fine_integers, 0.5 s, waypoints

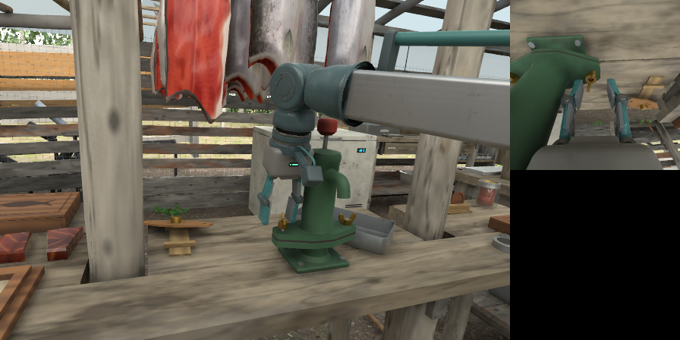R 861 -4 92, 17 -7 -98, 38 93 0, 40. Base. Camera 501 384 297, 72 -65 -23, -66 -75 6
86118,-394,9204,5724,29093,-489,4024,0,0,0

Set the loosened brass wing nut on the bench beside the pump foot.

84357,-501,9299,5158,26128,-1269,3222,2,10,0
